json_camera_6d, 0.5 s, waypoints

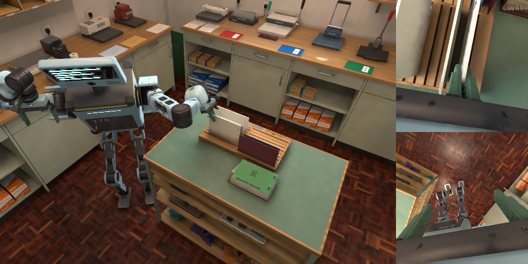R -669 -46 1113, 0 72 69, -99 11 -11, 110. L 98 -78 1563, 41 82 41, -55 58 -60, 4. Base. Camera 1166, 0 -72 -69
{"right": {"position": [-0.669, -0.046, 1.113], "rotation": [0.153, 0.681, -0.716, -0.988, 0.107, -0.109], "gripper": 0.110}, "left": {"position": [0.098, -0.078, 1.563], "rotation": [0.727, -0.027, -0.686, -0.549, 0.577, -0.604], "gripper": 0.004}, "base": [0.000, 0.000, 0.000]}

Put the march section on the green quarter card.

{"right": {"position": [-0.670, -0.047, 1.114], "rotation": [0.153, 0.680, -0.717, -0.988, 0.109, -0.108], "gripper": 0.110}, "left": {"position": [0.098, -0.142, 1.501], "rotation": [0.726, -0.030, -0.687, -0.549, 0.577, -0.605], "gripper": 0.000}, "base": [-0.001, 0.000, 0.000]}
